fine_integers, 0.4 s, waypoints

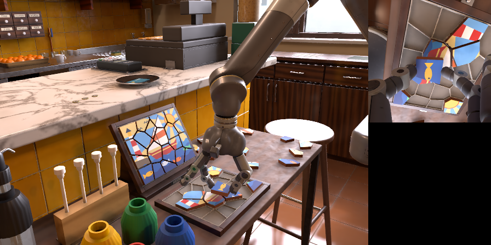R 417 387 64, 4 1 -100, 96 26 4, 43, tips 0 -35 175, 30 103 173, 0 31 177, -30 108 170. Base. Camera -15 1039 517, 62 -71 -33, -76 -65 -3
41744,38741,6407,18893,24753,484,4284,0,-3520,17510,3034,10326,17326,0,3095,17741,-3034,10824,17015,0,0,0

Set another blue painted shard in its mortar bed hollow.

38459,46292,5675,21465,22450,571,2788,0,-3082,17411,3034,10865,17004,0,2308,17548,-3034,10879,16961,-1,0,1
